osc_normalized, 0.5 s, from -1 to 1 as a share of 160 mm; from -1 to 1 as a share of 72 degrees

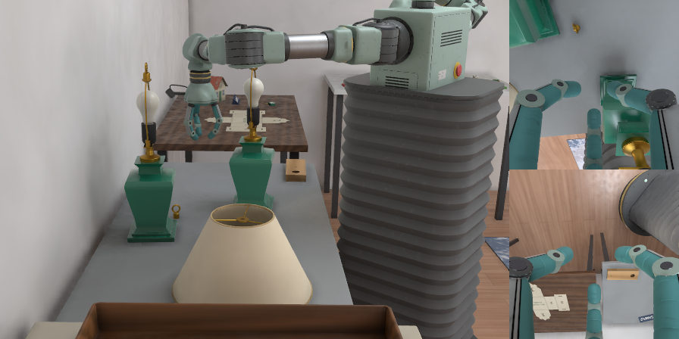R 291 -428 1172, 0 0 -100, -9 100 0, 56, tips 0 -36 146, 31 18 146, -31 18 146. L 478 420 965, -1 0 -100, 86 -51 -1, 36, tips 0 26 146, 22 -13 146, -22 -13 146. Base. Camera -739 1732 1421, 59 -75 -30, -79 -62 1

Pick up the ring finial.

[0.000, 0.000, 0.000, 0.000, 0.000, 0.000, 0.22, 0.000, 0.000, 0.000, 0.000, 0.000, 0.000, 0.000, 0.000, 0.000, 0.145, 0.267, -0.662, 0.000, -0.004, -0.013, 0.50, 0.000, 0.000, 0.000, 0.000, 0.000, 0.000, 0.000, 0.000, 0.000, 0.000, 0.000, 0.000]
